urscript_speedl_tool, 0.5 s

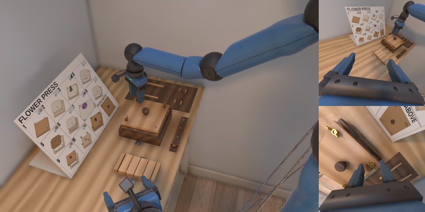R -100 852 948, -1 100 0, -61 -1 79, 46. L -88 684 398, -39 50 77, 89 0 45, 94. Base. Camera 1757, 0 69 72, 100 0 0

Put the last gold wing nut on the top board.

speedl(in_tool([-0.005, -0.164, -0.036, -0.10, 0.03, -0.39]), a=5) # right
rq_move(130) # right
speedl(in_tool([0.000, 0.000, 0.000, 0.00, 0.00, 0.00]), a=5) # left
rq_move(0) # left
set_base([0.000, 0.000, 0.000])
